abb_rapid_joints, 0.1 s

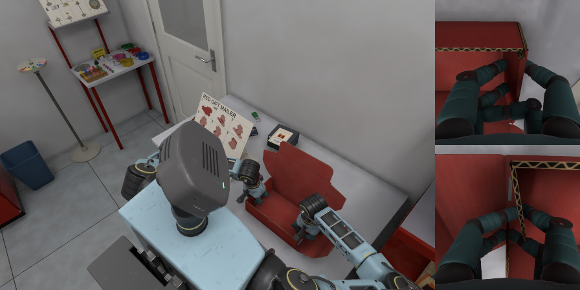R joints 57 45 -82 111 -125 80 161, 429 -149 27, 14 0 -99, 7 100 1, 0, tips 19 9 122, 19 22 131, -19 7 125, -19 -7 125. L joints 52 35 -76 112 -134 87 156, 434 81 51, 24 -3 -97, 11 99 0, 12, tips 19 21 132, 19 -7 131, -19 -4 128, -19 -20 85. Torso joints 739. Base. Camera -106 -262 991, 50 51 -70, 64 -76 -8
T_ROB_R: MoveAbsJ [56.7,45.3,-82.0,111.0,-124.9,80.4,160.8], vmax, fine, tool0;
T_ROB_R: g_MoveTo 0.0;
T_ROB_R: Set_thumb [19.0,8.5,122.2];
T_ROB_R: Set_index [18.6,21.6,131.3];
T_ROB_R: Set_middle [-18.6,6.8,124.5];
T_ROB_R: Set_ring [-18.6,-7.0,125.3];
T_ROB_L: MoveAbsJ [52.2,34.6,-75.9,111.7,-134.4,87.4,156.1], vmax, fine, tool0;
T_ROB_L: g_MoveTo 11.5;
T_ROB_L: Set_thumb [19.4,20.7,131.7];
T_ROB_L: Set_index [18.6,-7.1,131.1];
T_ROB_L: Set_middle [-18.6,-3.8,127.7];
T_ROB_L: Set_ring [-18.6,-20.2,84.7];
Set_torso [738.5];
Set_base [0.0,0.0,0.0];

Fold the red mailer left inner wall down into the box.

T_ROB_R: MoveAbsJ [56.6,44.8,-82.4,110.4,-125.6,80.5,161.0], vmax, fine, tool0;
T_ROB_R: Set_thumb [19.9,25.7,106.6];
T_ROB_R: Set_index [18.6,-4.2,121.8];
T_ROB_R: Set_middle [-18.6,-5.5,118.2];
T_ROB_R: Set_ring [-18.6,5.8,118.6];
T_ROB_L: MoveAbsJ [52.0,33.6,-76.7,110.4,-135.3,87.8,156.5], vmax, fine, tool0;
T_ROB_L: g_MoveTo 0.0;
T_ROB_L: Set_thumb [17.4,3.7,124.7];
T_ROB_L: Set_index [18.6,-1.8,129.1];
T_ROB_L: Set_middle [-18.6,4.5,124.2];
T_ROB_L: Set_ring [-18.6,-21.5,84.5];
Set_base [0.1,-0.1,0.0];
